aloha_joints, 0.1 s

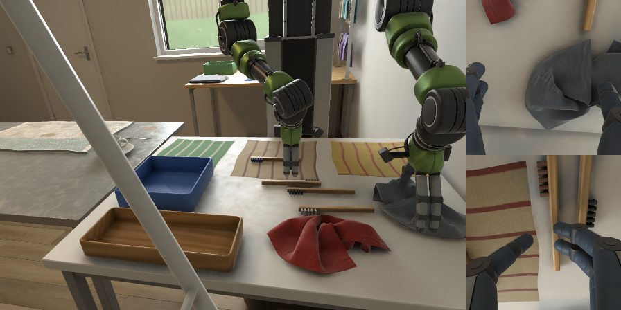R joints -33 3 71 21 -109 32, 328 -17 47, 0 0 -100, 100 3 0, 23, tips 0 -21 145, 12 20 147, -12 20 147. L joints 2 25 45 -2 -110 -2, 512 243 70, 0 0 -100, -100 0 0, 126, tips 0 75 145, 12 -74 147, -12 -74 147. Torso joints 810. Base. Camera 1095 -6 451, -88 -21 -42, -19 98 -7
[0.043, 0.437, 0.781, -0.030, -1.915, -0.043, 1.00, 0.000, 0.075, 0.145, 0.012, -0.074, 0.147, -0.012, -0.074, 0.147, -0.575, 0.053, 1.244, 0.361, -1.898, 0.556, 0.19, 0.000, -0.021, 0.145, 0.012, 0.020, 0.147, -0.012, 0.020, 0.147, 0.810, 0.000, 0.000, 0.000]

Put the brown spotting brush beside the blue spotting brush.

[0.043, 0.437, 0.781, -0.030, -1.916, -0.043, 1.00, 0.000, 0.075, 0.145, 0.012, -0.074, 0.147, -0.012, -0.074, 0.147, -0.565, 0.115, 1.139, 0.343, -1.861, 0.523, 0.19, 0.000, -0.021, 0.145, 0.012, 0.020, 0.147, -0.012, 0.020, 0.147, 0.810, 0.000, 0.000, 0.000]
